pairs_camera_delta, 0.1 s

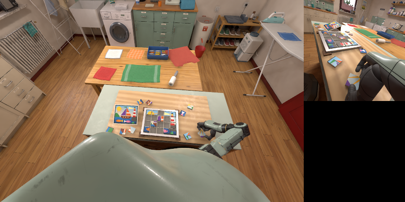R 385 249 897, -29 69 67, -55 -69 48, 28, tips 22 24 129, 22 89 130, 8 52 90, -13 49 80. Base. Head 46 55. Camera 913, 0 -57 -82

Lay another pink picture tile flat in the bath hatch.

position x=+0 y=+6 z=+8 grip=+1 thumb thumb_x=+0 thumb_y=+0 thumb_z=+0 index index_x=+0 index_y=+0 index_z=+0 middle middle_x=+0 middle_y=+0 middle_z=+0 ring ring_x=+0 ring_y=+0 ring_z=-1 | base forward=+0 left=+0 turn_left=+0.0 | head pan=-0.1 tilt=+0.0
